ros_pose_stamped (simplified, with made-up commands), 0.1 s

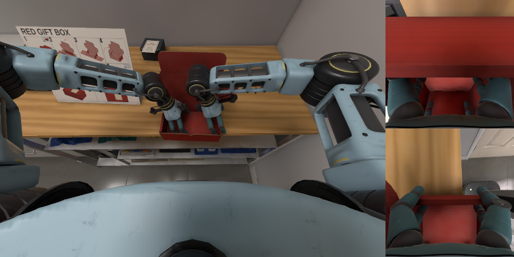R 392 -110 899, -2 -42 -91, -100 4 0, 96, tips 20 -55 132, 19 57 132, -19 57 130, -19 -54 131. L 401 41 863, -2 -35 -94, 100 -6 0, 97, tips 19 57 131, 19 -56 131, -19 -56 131, -19 56 131. Base. Head 0 63. Camera 113 -1 1360, 46 0 -89, -1 -100 0
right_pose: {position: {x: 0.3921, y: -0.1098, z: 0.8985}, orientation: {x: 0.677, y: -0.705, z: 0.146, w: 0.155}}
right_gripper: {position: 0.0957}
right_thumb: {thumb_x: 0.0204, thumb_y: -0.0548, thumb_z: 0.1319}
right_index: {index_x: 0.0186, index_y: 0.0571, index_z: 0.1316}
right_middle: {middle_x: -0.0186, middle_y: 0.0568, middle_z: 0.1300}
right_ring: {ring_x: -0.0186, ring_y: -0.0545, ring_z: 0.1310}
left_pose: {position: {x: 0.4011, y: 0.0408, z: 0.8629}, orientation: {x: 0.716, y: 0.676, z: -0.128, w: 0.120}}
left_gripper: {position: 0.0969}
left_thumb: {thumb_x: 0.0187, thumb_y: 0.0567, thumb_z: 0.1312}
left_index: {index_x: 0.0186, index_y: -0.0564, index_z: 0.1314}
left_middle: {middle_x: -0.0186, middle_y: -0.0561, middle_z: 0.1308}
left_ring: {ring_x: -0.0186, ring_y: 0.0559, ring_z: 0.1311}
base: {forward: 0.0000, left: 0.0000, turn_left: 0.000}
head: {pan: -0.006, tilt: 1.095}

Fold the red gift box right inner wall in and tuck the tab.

right_pose: {position: {x: 0.3956, y: -0.1131, z: 0.8996}, orientation: {x: 0.666, y: -0.697, z: 0.204, w: 0.169}}
right_gripper: {position: 0.0800}
right_thumb: {thumb_x: 0.0174, thumb_y: -0.0558, thumb_z: 0.1309}
right_index: {index_x: 0.0186, index_y: 0.0516, index_z: 0.1319}
right_middle: {middle_x: -0.0186, middle_y: 0.0560, middle_z: 0.1315}
right_ring: {ring_x: -0.0186, ring_y: -0.0549, ring_z: 0.1318}
left_pose: {position: {x: 0.4010, y: 0.0409, z: 0.8532}, orientation: {x: 0.714, y: 0.676, z: -0.133, w: 0.124}}
left_gripper: {position: 0.0820}
left_thumb: {thumb_x: 0.0193, thumb_y: 0.0543, thumb_z: 0.1320}
left_index: {index_x: 0.0186, index_y: -0.0516, index_z: 0.1330}
left_middle: {middle_x: -0.0186, middle_y: -0.0562, middle_z: 0.1307}
left_ring: {ring_x: -0.0186, ring_y: 0.0554, ring_z: 0.1307}
base: {forward: 0.0001, left: 0.0000, turn_left: 0.000}
head: {pan: -0.005, tilt: 1.093}
